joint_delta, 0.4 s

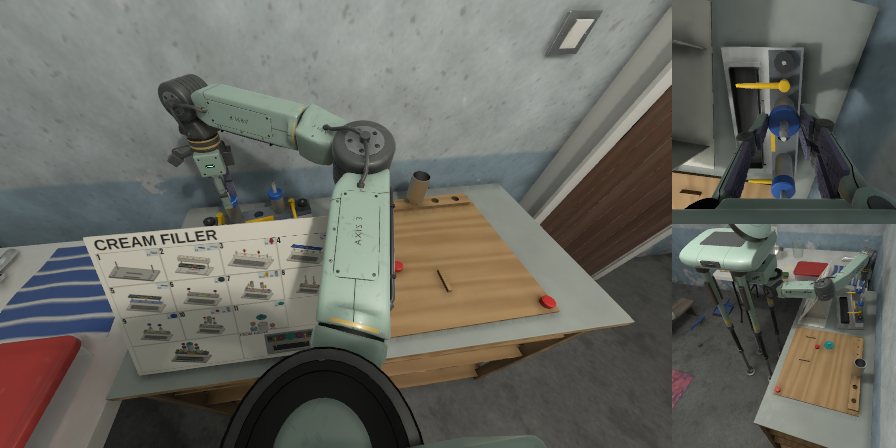R joints 21 106 -86 84 -73 94 -37, 746 220 935, -1 3 -100, 98 18 -1, 39. Torso joints 613. Base. Head -7 47. Camera 235 -10 1342, 68 -9 -73, -13 -99 0

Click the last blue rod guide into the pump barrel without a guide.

R491504492498495506504491 E501500
